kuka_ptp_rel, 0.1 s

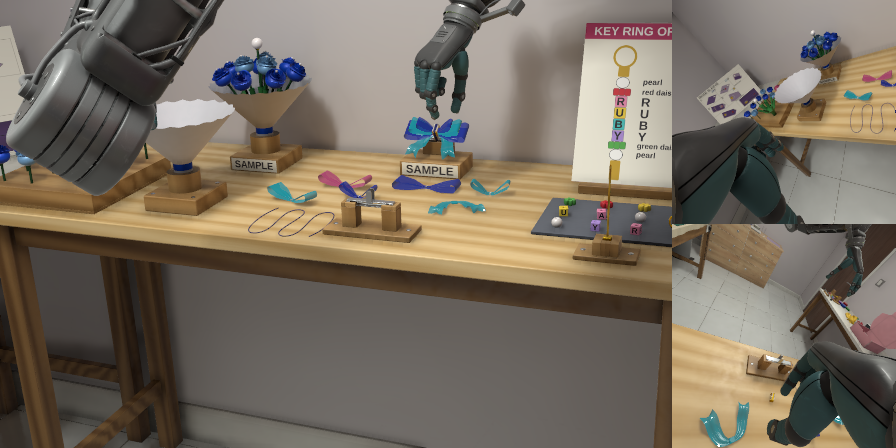R joints -26 70 0 109 102 -60 -81, 337 -369 970, 1 -1 -100, 11 99 -1, 20, tips 15 22 124, 16 71 125, 6 44 74, -10 40 66. L joints 9 41 -28 130 31 -76 22, 440 160 1065, 0 0 -100, -91 42 0, 96, tips 15 12 123, 21 -106 124, 4 -106 125, -13 -107 122. Torso joints 530. Base. Camera -611 885 1348, 65 -67 -34, -73 -68 -6

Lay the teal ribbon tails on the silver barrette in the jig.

R: PTP_REL {A1 5.50, A2 -1.69, A3 -4.32, A4 -1.76, A5 -1.37, A6 -4.90, A7 -4.57}
R: GRIP(25.2)
R: SET_index({index_x -1.0, index_y -0.6, index_z -0.4})
